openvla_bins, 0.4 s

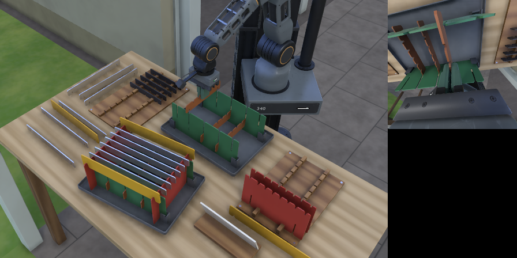R 34 -127 1503, -1 70 71, -76 -47 45, 3. Base. Camera 1952, 0 -70 -71

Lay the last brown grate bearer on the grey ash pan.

128 141 141 128 128 128 0 128 128 128
